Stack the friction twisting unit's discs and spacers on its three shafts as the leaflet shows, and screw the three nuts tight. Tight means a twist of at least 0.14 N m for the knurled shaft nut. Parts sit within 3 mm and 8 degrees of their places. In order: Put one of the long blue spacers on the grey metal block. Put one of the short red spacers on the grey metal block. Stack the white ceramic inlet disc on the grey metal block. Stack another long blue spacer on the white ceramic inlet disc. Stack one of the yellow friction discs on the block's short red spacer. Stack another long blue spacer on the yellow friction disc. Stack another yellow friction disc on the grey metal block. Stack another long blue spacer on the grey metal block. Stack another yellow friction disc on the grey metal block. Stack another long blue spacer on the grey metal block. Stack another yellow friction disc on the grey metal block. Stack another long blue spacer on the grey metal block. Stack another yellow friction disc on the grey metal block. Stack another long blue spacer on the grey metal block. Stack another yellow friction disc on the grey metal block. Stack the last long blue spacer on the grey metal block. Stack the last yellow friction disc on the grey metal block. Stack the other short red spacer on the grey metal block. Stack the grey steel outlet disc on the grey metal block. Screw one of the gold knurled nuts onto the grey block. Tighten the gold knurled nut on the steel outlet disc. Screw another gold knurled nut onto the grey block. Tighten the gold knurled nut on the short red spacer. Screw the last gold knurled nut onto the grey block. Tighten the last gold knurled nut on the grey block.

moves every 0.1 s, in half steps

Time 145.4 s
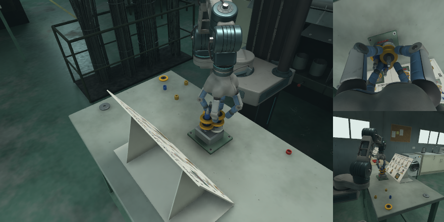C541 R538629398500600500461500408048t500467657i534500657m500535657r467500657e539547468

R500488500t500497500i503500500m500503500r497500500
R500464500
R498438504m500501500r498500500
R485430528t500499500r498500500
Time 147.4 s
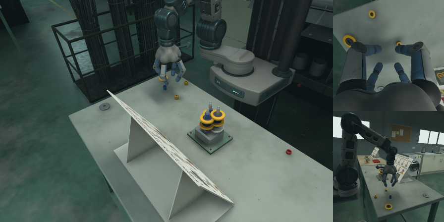C541 R495639473501600499461500408056t500463657i537500657m500538657r463500657e542539516

R460566571
R470564554e474518501
R482554534e475516497
R494532517
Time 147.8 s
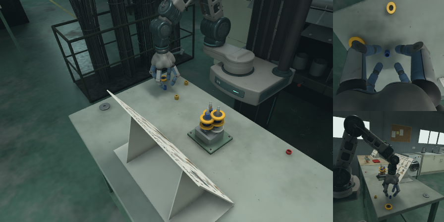C541 R490651484501600499461500408056t500463657i537500657m500538657r463500657e536542516

R496512500
hold
hold
hold
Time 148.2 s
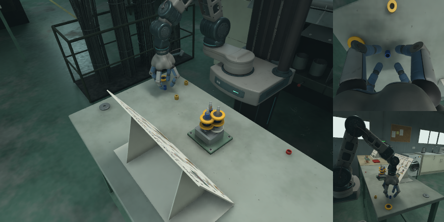C541 R489652483500600499461500408056t500463657i537500657m500538657r463500657e536542516

hold
R498512502t500505500i495500500m500495500r506500500
R496524504t500511500i489500500m500489500r512500500
R496528502502500500500t500511500i489500500m500489500r512500500
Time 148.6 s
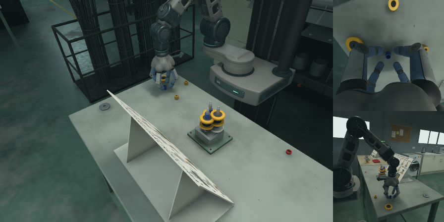C541 R489655484500600499461500408046t500468657i533500657m500533657r468500657e534543515

R500520500t500512500i489500500m500489500r512500500
R502510500t500512500i489500500m500488500r512500500
Rt500501499i498500499m500497499r503500499
Rt500507497i487500495m500488495r513500495
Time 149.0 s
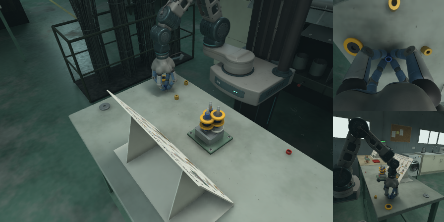C541 R489657484500600500461500408022t500480657i521500657m500521657r481500657e533543514

Rt500502500i497500499m500497499r503500499
Rt500510497i488500495m500488495r513500494
Rt500514493i479500489m500480489r521500488
Rt500517490i474500484m500475484r526500483
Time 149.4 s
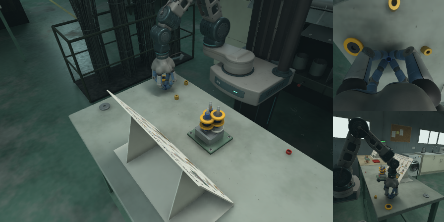C541 R489657484500600500461500408012t500485656i516500655m500516655r485500656e533543514

Rm500476485r525500484
hold
Rt500515491
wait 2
R500496500
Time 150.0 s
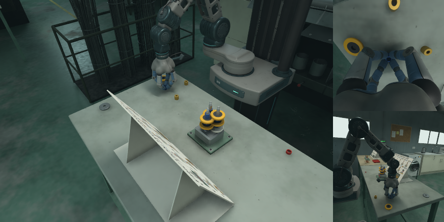C541 R489657484500600500461500408011t500485655i516500655m500516655r485500655e533543514

R500492500
R500488500
R500482498
R503470492
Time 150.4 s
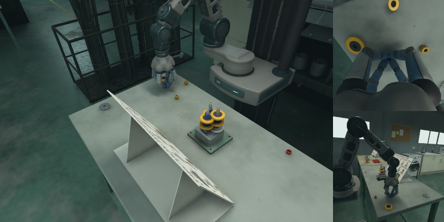C541 R489654484500600500461500408011t500485655i516500655m500516655r485500655e534543515

R510456481
R522446461
R534440442
R540442427
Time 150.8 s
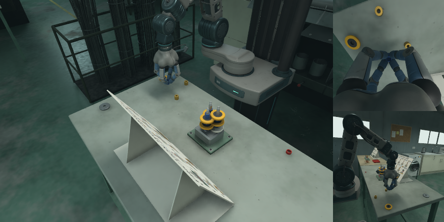C541 R494642474500600500461500408011t500485655i516500655m500516655r485500655e540540516

R545444420
R547450416
R549452414
R548456412
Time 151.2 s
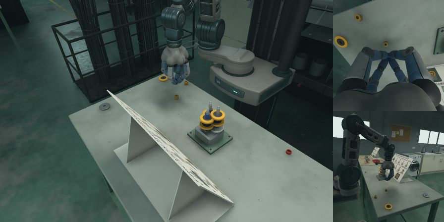C541 R504632457500600500461500408011t500485655i516500655m500516655r485500655e542539513

R548458412
R550460412
R550460412
R550462412
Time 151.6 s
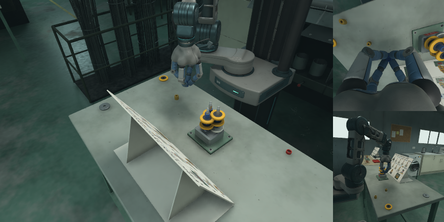C541 R515623438500600501461500408011t500485655i516500655m500516655r485500655e539539505

R550464412
R550468410
R550470410e494512430
R552472408e498516428
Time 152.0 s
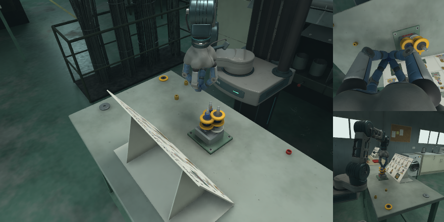C541 R525616420500600501461501408011t500485655i516500655m500516655r485500655e538540491

R552474410
R550482410
R547490414
R539506435
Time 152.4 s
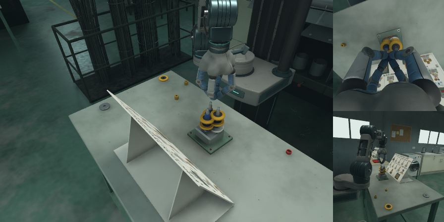C541 R535613403500600501461501408011t500485655i516500655m500516655r485500655e538543475

R525520457
R512516479t500515492i475501484r524501485
R503506494i475501484r524501485
Ri475501484r524501485
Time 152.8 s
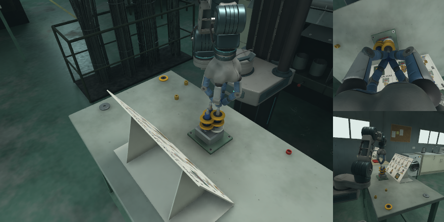C541 R538616397500600501461501408011t500485655i516500655m500516655r485500655e539545469

Ri475501484r524501484
Ri475501484r524501484
R500504500498500500500i475501484r524501484
R498512502i475501484r524501485
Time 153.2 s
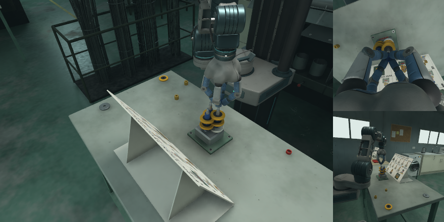C541 R538616397500600500461500408011t500485655i516500655m500516655r485500655e539545469

R498518502i475501484r524502485
R498522500i475502484r524502485
R500522500i475502484r524502485
R500522500i475502484r524502485
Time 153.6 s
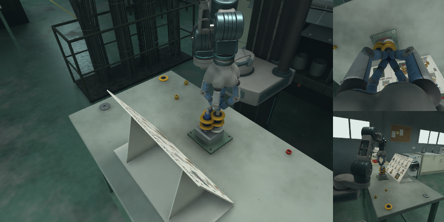C541 R538621398500600500461500408011t500485655i516500655m500516655r485500655e539545469

R500524500i475502484r524502485
R500528500i475502484r524502485
R500522500i475502484r524502485
Ri475502484r524502485
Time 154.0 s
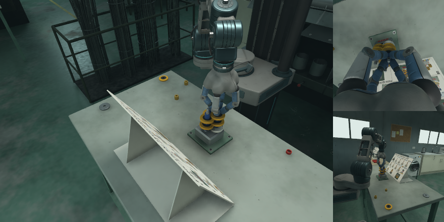C541 R538626398500600500461500408011t500485655i516500655m500516655r485500655e539546468

R500502500i475502484r524502485
Ri475502484r524502485
Ri475502484r524502485
Rt500511494i481501488m500482489r519501489
R500498500t500504498i493501497m500494497r506501497
Rt500499500i501500500m500501500r499500500
R500496500t500497500i503500500m500503500r497500500
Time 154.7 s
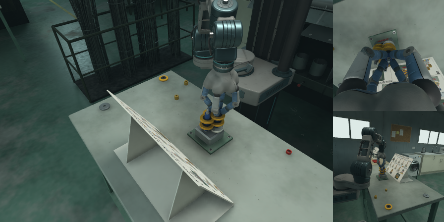C541 R538625397500600500461500408015t500483656i518500656m500518655r484500656e539546468

R500488500t500495500i505500500m500505500r495500500
R500464502t500481501i519500501m500519501r481500501
R497444508t500475501i524500501m500524501r475500501
R482446538500498500500t500481501i519500501m500519501
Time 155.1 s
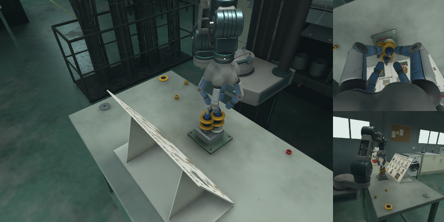C541 R537617399500600499461499408056t500462657i537500657m500537657r464500657e539545470

R466460572500494500500m500510501
R457480596500492500500m500504501
R455494600502490500500
R455506598502488500500
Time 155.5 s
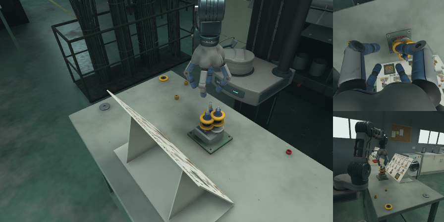C541 R530614416500600499466499406066t500457657i543500657m500543657r457500657e538541487

R453512598502488500500
R453518600502490500500r499500501
R455520598502490500500
R455524598502490500500
